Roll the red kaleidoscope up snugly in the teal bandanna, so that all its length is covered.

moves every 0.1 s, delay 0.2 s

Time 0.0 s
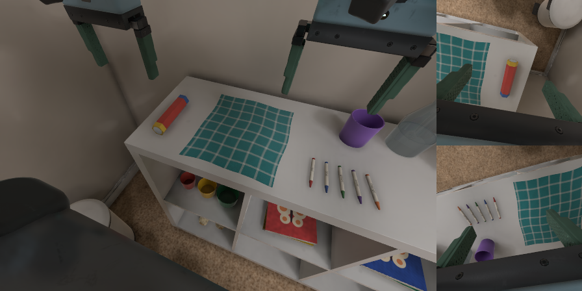C551 R541547310499600500408499539110e594503254 L458549337500600501408500539110e394492293

hold
B501502498
B504507493
B508514487
B512520480
B515525475
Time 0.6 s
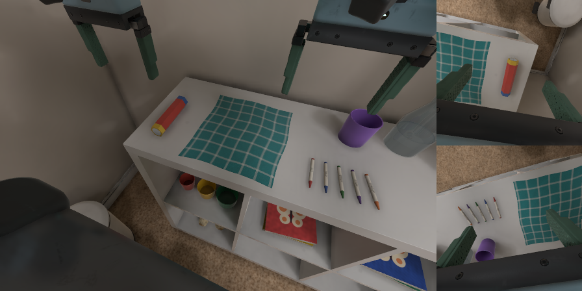C551 R541547310499600500408499539110e593503255 L458548337500600501408500539110e394492293

B517529471
B519532469
B520533467
B519533468
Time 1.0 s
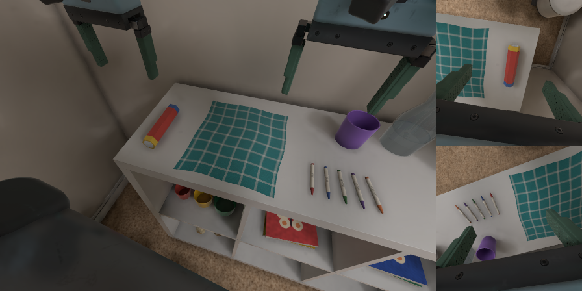C551 R541547310499600500408499539110e594503254 L458548337500600501408500539110e394492293

B518531470
B516527473
B514523477
B510517482
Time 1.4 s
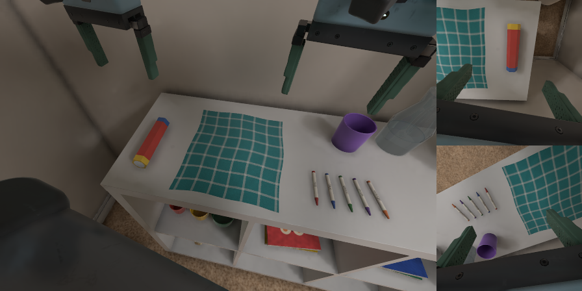C551 R541547310500600500408500539110e594503254 L458549337500600500408500539110e394492293

B506511489
hold
hold
hold
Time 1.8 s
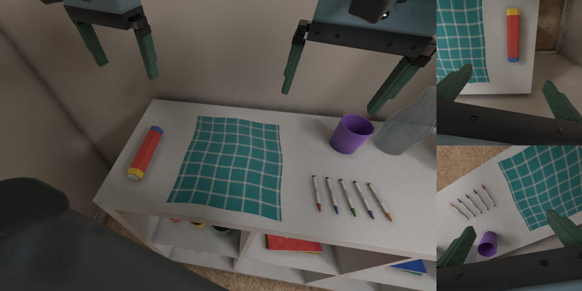C551 R541547310500600500408500539110e594503254 L458549337500600500408500539110e394492293

hold
hold
R505506495500506500500 L498506497501499500462
R510512490500513500500 L497512492502497499500
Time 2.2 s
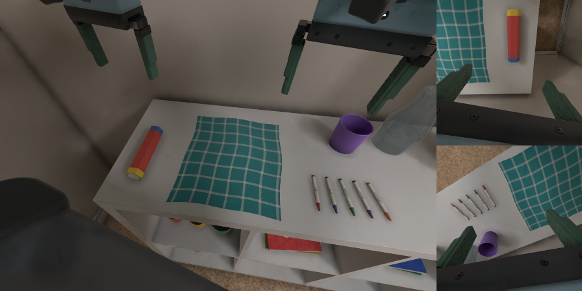C551 R541547310499600500408499539110e594503254 L458549337500600501408500539110e394492293

R513516487500516500500 L497517488504496499500
R514518486500518500500 L496521487504495499500
R515518485500519500500 L494522486504495499500
R516518485500519500500 L494523486504494498500
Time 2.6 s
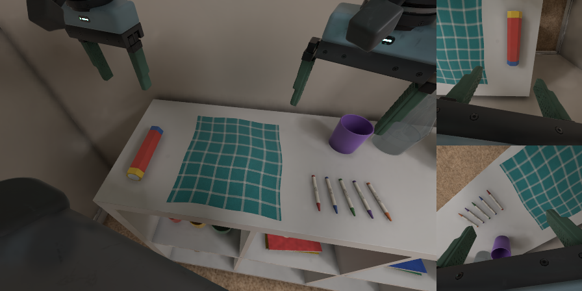C551 R547554304500600500421500562110e601505250 L456557332501600506405499532072e389494291

R515518485500519500500e517502485 L495523485505494498500
R515518485500518500500e516502485 L495523485505495499500
R515518485500518500500e515502485 L495521486504495499500
R515519485500519500500 L495520488503495499500
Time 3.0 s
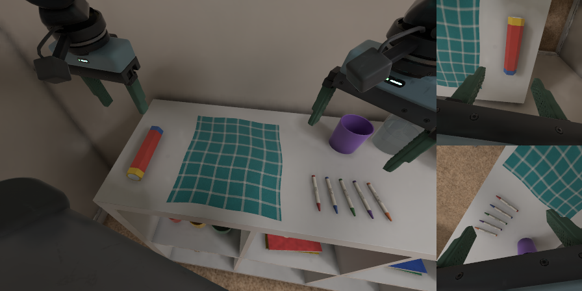C551 R553561298499600500439500579110e609506244 L454566326502599513403499525072e383499288

R515518485500518500500 L495518489503496499500
R514517486500517500500 L496516490503496499500
R512514488500515500500 L497514491503497499500
R509511491500512500500 L497512493502497499500
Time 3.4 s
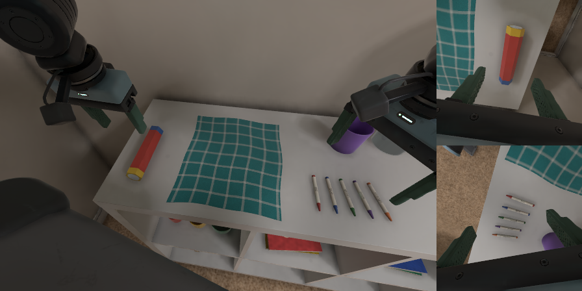C551 R560570290499600500466499594110e615508237 L452575321503598519402500518072e379503287

R505506495 L498507496
hold
R500500500499500499500
hold
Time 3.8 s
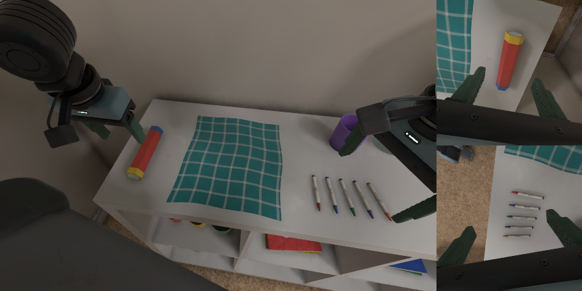C551 R562572289499600501474499596110e618510235 L451577319504598520401500516072e377504286

R500500500500500500500
L500500500501500500500
hold
hold
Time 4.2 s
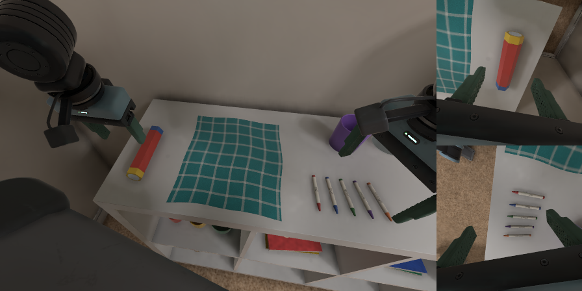C551 R562572289500600500474500597110e617509235 L451577319504598520401500516072e377504286

L500514507500500500496
L501528514
L501538519499499500500
L501541520500499500500
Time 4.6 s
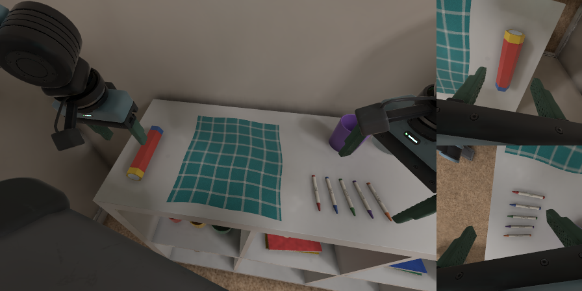C551 R562572289500600500474500597110e617509235 L451583322503598521401500516068e379505289

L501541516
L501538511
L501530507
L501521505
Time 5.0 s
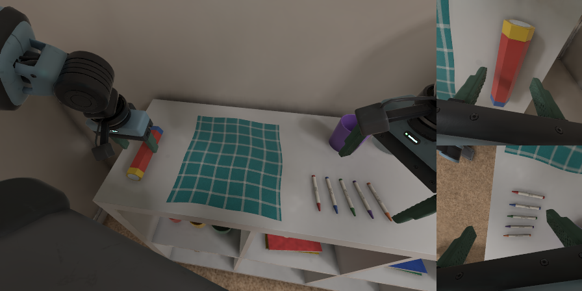C551 R562572289500600500474500596110e617509235 L452601329503598520401500515068e386509298

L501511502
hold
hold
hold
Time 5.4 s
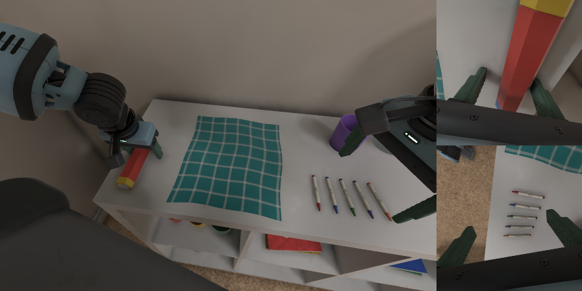C551 R562572289500600500474500596110e617509235 L452607330503598521401500515068e388510301

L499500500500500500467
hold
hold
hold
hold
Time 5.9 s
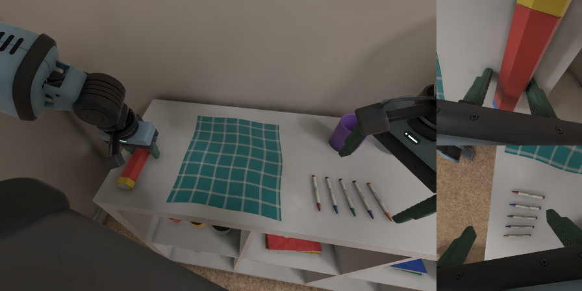C551 R562572289500600500474500596110e617509235 L452607330503598521401500515043e388511301

hold
R500503501500506500460 L505491499500505500500
R500507502500511500460 L510482499500510500504
R501511502500515500460e498499502 L516480498500515500500
R501512502500518500460 L520482497500518500500
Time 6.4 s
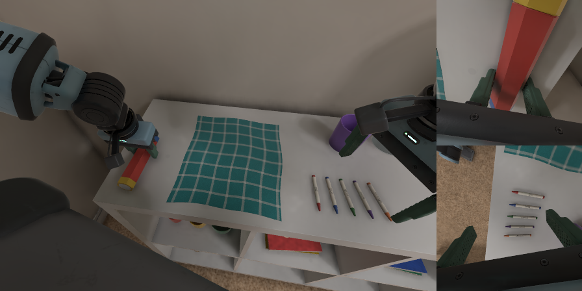C551 R562573289500600500480500598095e617510235 L453604330505598520402500520042e388509300

R500511502500518500464 L522488497500518500500
R500511501500517500500 L524494497500518500500
R500509501501514500500 L526497496500518500500
R500507501501511500500 L526496496500518500500
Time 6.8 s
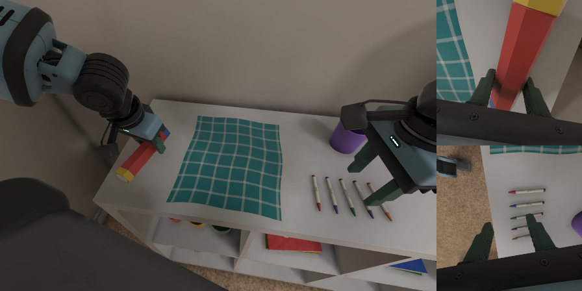C551 R562578290500600499505501600038e617510237 L462598329509598519411500545043e394505302

R500504501500506500500 L525496496500519500500
R500501500 L525496496500519500500
L525496496500518499500
L525497496500518499500e514503509
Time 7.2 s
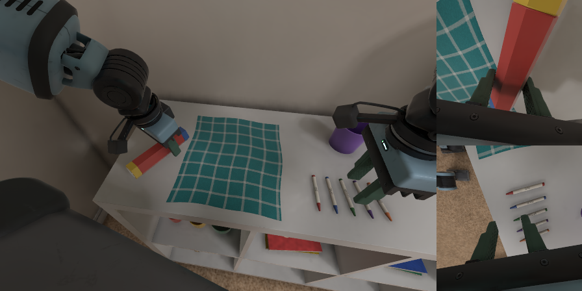C551 R562580290500600500519500598037e616511237 L475596327514598515429499571043e402502306

L525498496500518500500e512511512
L526499496500518500500e513514513
L528501496500518500500e515516514
L530503495500519500500e517520515
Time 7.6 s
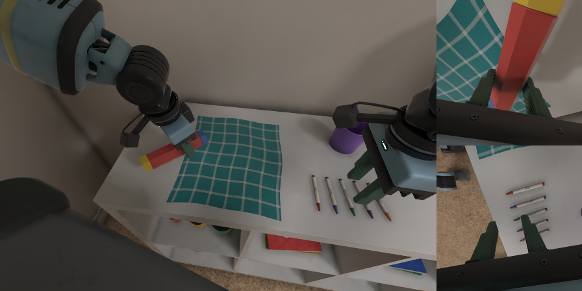C551 R562581290500600500519500598037e616511237 L485595325518598511448500586043e408506311

L530505495500519500500e519521515
L530506495500518500500e521518513
L530505495500518499500e521520512
L530505495500518500500e521524512
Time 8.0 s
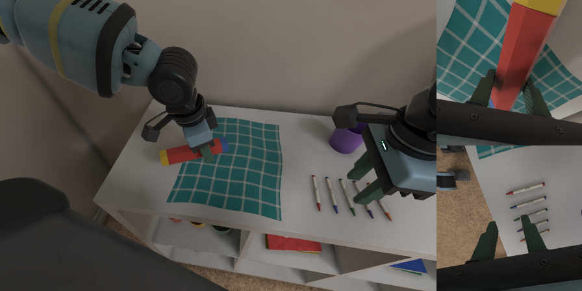C551 R562581290500600500519500598037e616511237 L498597323520598505475500597043e417514317

L530505495500518500500e523521510
L529506495500517500500e523524509
Re500499500 L523508496500515500500e514538509
L516511497500511500500e506556507
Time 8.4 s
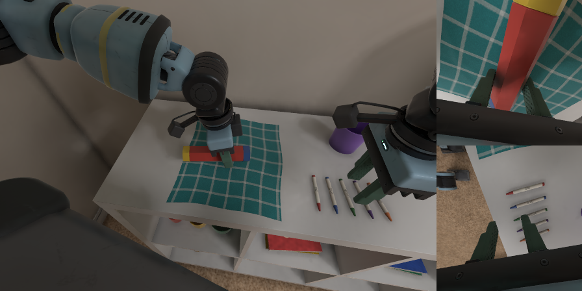C551 R562580290500600500519500598037e616510237 L511599320520598499502500600043e427524322

L508515499500507499500e501556503
L503517500500504499500e499548499
L500512500e499531498
L500504500
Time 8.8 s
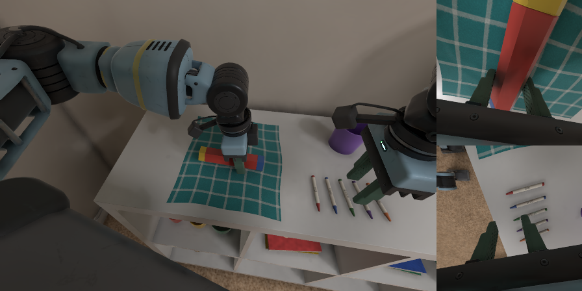C551 R562581290500600500519500598037e617511237 L517605320521598496518500598043e429547323

hold
hold
hold
hold
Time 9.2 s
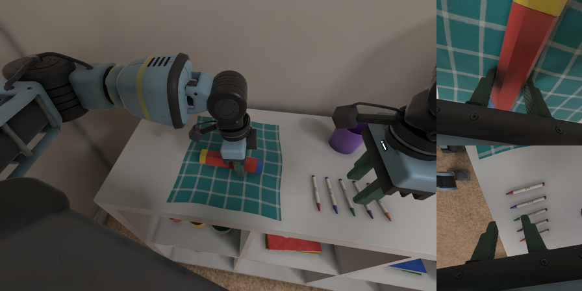C551 R562581290500600500519500598037e616511237 L518607320521598496518500598043e428550323

R493504500 L500501500500500500520
R486508500 L500500500
R478511500 L498493501500500501500e501489501
R474512500 L496484501501500503500e501476502
R471514501 L491474499501500505500e501469501
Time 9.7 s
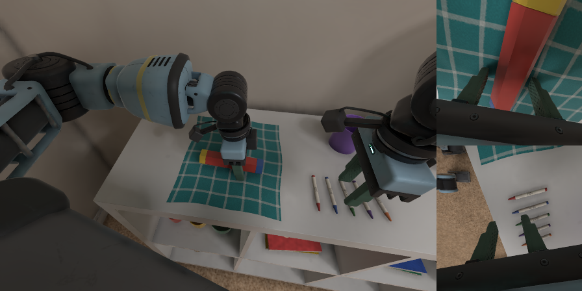C551 R557584290500600500519500598037e614511241 L517606320520598496518500598063e428548323

R469515500 L485470495501500506500e496465500
R468516500e479503521 L471479488501500507500e487471497
R469515500e477502521 L459492479501500509500e477484495
R470513501e479502519 L454497476502500509500e474491495
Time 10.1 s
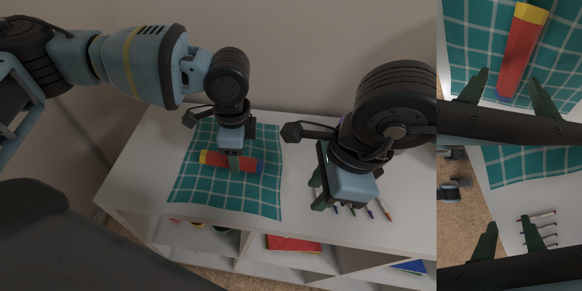C551 R543590289500600499519501598037e605512250 L509595317511599498518500598063e426534323

R472515499e481506517 L455502474501501508500e474497493
R476512500 L463505473500501505500e477499494
R479510500 L471510472e480504495
R482509500 L478511475e484506496
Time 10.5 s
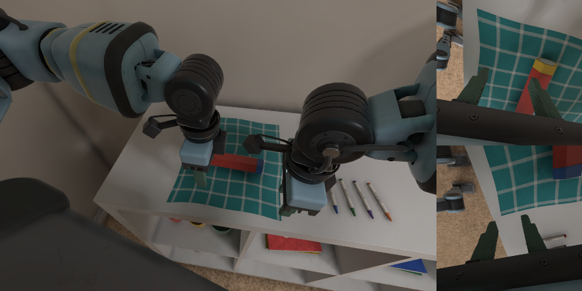C551 R532596290500600499519501598037e596514258 L491596306501600500519500598063e415532321

R485507500 L484509480e489504497
R492503501 L492504489e496502498
R498501500 L497501496
hold
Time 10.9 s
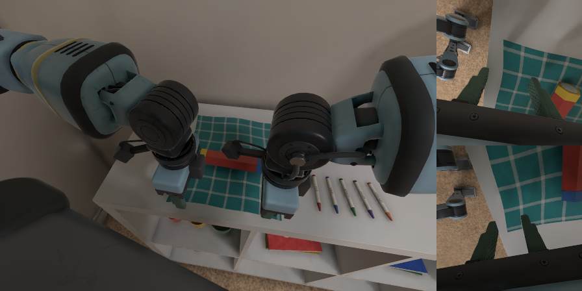C551 R525600290500600500519500598037e591516262 L484600298500600500519500598063e410535319

hold
hold
hold
R500513501 L501513501501500500475e505498501
R500525502 L501525501e507502502
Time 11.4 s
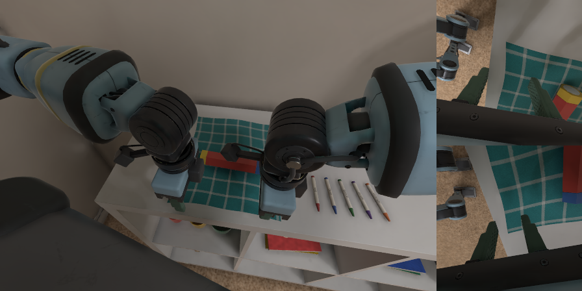C551 R526600290500600499519500598037e591516262 L484601298500600499519500598063e410535319

R500526501 L500526501500500500500e504506502
R500520500 L500519500e503509501
R500510500 L500510500e500504501
Le502505500
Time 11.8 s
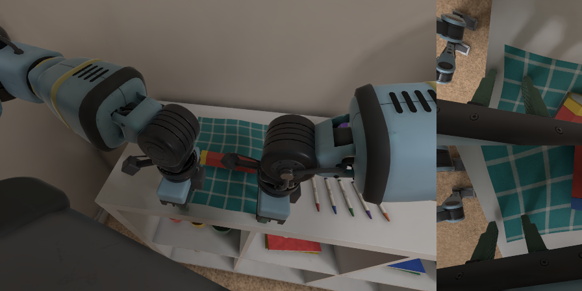C551 R526610290500600499519501598037e590521264 L484609298500600500519500598037e412537320

hold
hold
R500504500499500500463 L499506499498500501463
R500503500 L499504500
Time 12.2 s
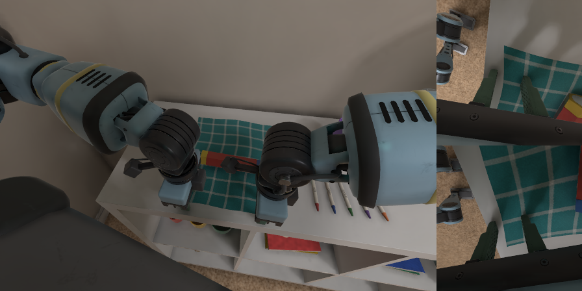C551 R526611291500600500519500598037e590522265 L484610299501600502519498598037e412537321

L499503499
L499503498498500500500
R501503498
hold
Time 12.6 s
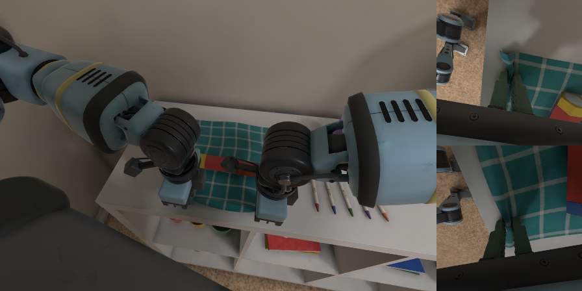C551 R525611291500600500519500598003e590522265 L484610299500600501519499598002e412537320

hold
hold
R502488504 L500489504
R503474510 L502475510
R504467518500500500500e500492497 L504467519e495484497
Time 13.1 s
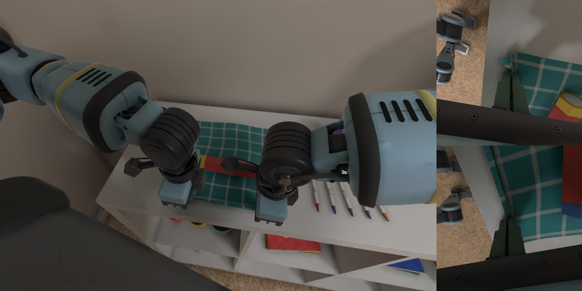C551 R526610291500600500519500598002e590521264 L484609299500600500519500598002e411536320

R506469523e501491496 L504469525e496487498
R507475530499500500500e495492500 L505476531499500500500e498491497
R508483536497500500500 L506484536498500501500e503495500
R508496537495500501500 L506496539496500501500e507500502
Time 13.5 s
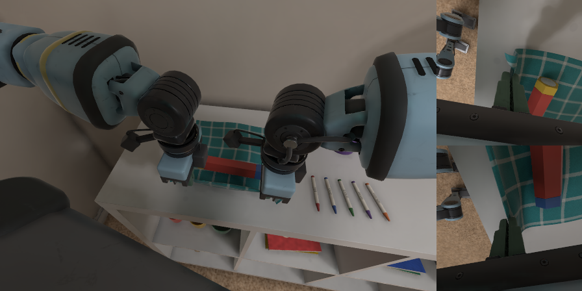C551 R527596299500600500519500598002e590516263 L486595308500600500519500598002e409529319

R508507537494500501500 L507507538494500501500e510507505
R507518533493500501500 L506517534493500502500
R506525527492500501500 L504524528493500502500
R504526517494500501500 L502526518495500502500
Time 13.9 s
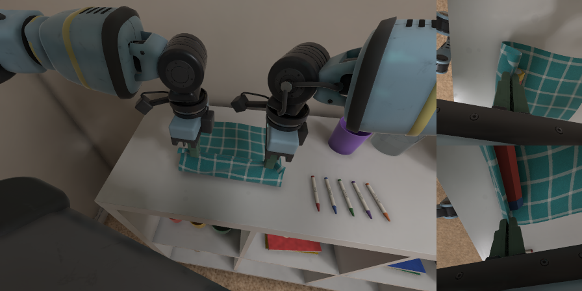C551 R530595316498600492519508598002e583524268 L489595324499600492519508598002e414531320

R503523509497500500500 L501523509497500501500
R502514503 L500514503
R501506501
hold
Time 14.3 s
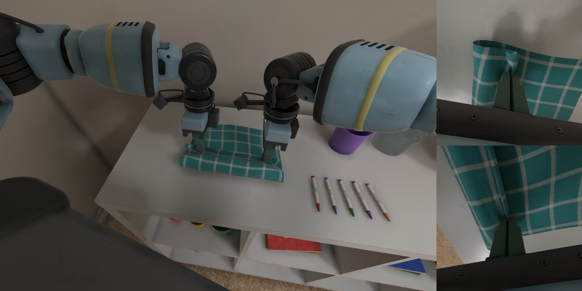C551 R532605323497599485518516597002e578532271 L490604331498599485519515597002e417535322

hold
R501501501499500500518 L499501501499500501518
R502501503 L500500503
R501499506 L501499506500500500500
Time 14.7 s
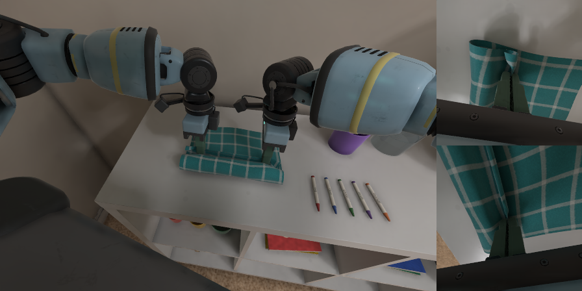C551 R532605323497599484518516597007e578532271 L490604331497599485519516597005e417535322

R501495508 L502495508
R501485508 L502485509
R501478507 L501478508e502494500
R501483504 L501484504
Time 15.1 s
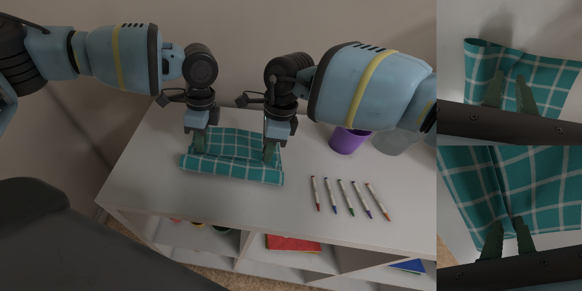C551 R532602326497599484518516597020e576532272 L491601334497599484519516597020e418534322

L500495501
R500500501
L500500500
hold
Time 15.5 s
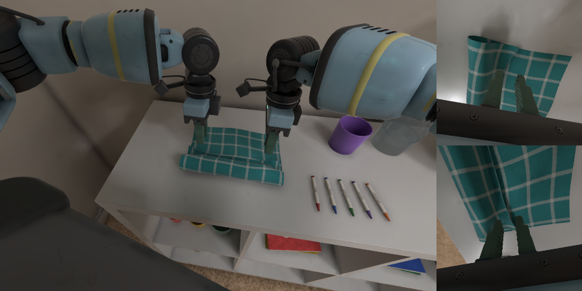C551 R533598327497599484518516597020e575530272 L491597335497599485519516597020e418533322

hold
Re504508499
R501500500e505513500
R500499501503500499540e506508499 L495497503501500500540
R496496503508500498540e507495497 L485492509503500500540
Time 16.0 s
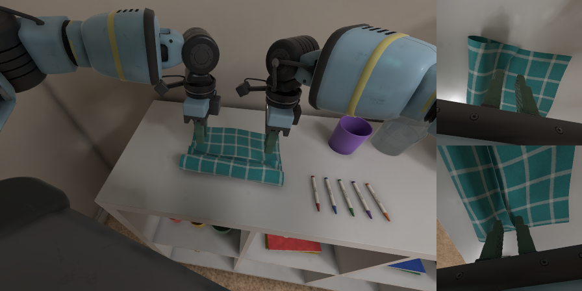C551 R533598327497599484518516597020e576533272 L491597335497599485519516597020e418533322

R493493504512500498540 L473488514504500499540
R492491505516500497540 L464484518505500499540
R491490506518500496540 L463482520506500499540
R490490505518500496540 L465483519506500499540e470496487
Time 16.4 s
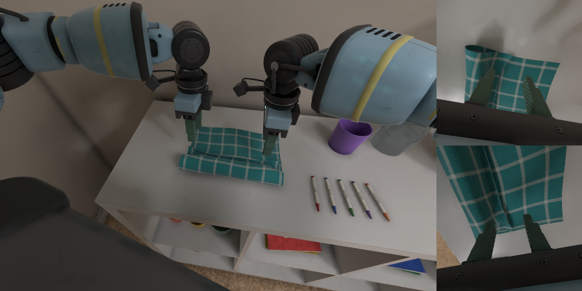C551 R531596329499600498518502598058e580529270 L482593340498599489519511598058e409531319

R490490504518500497530 L470486517506500499530e476500489
R490490504519500497500 L476488514505500499500
R490489503519501497500 L484492509
R490490502518501496500
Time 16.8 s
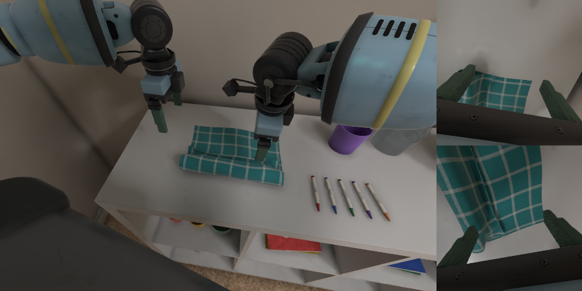C551 R526591330505597525518474595110e582522268 L468586348500600498519502598110e398529314

R490491502518500496500 L498500501
R489491501518500497500
R489491500518500497500
R489492499519500496500
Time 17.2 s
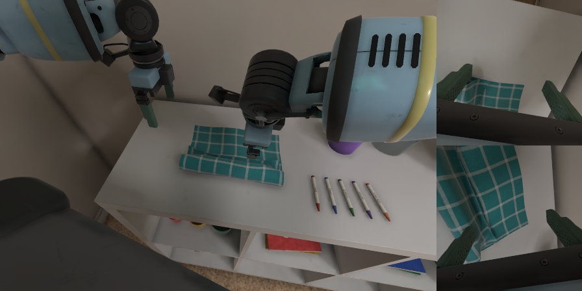C551 R522587331510586551516448584110e580516267 L465584350500600499519501598110e396529313

R489492499519500496500
R489492499518500497500
R488493498518500497500
R489494497518500497500
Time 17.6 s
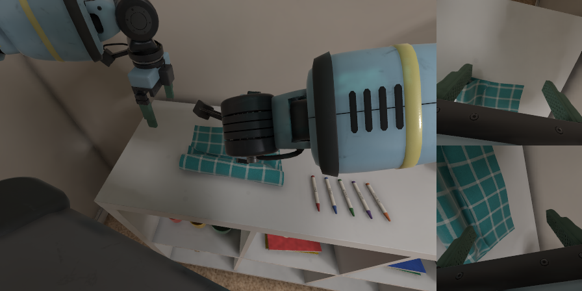C551 R517584331514568572512426566110e575514268 L465584350500600499519500598110e397529313

R489496497517500497500
R491499497515501497500e478504506
R493506498511501498500
R497515499505500499500e492516506
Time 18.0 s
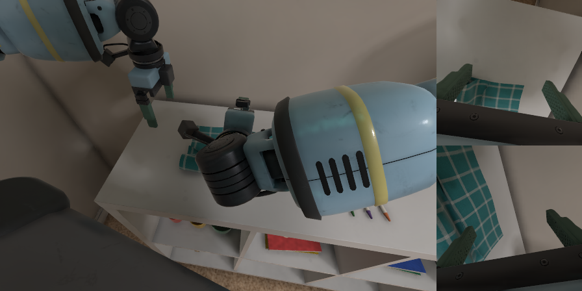C551 R513582330516546587509411545110e567516270 L465584350500600499519501598110e397529313

R501517503501500499500e500519505
R503511510
R503506517
R505506523
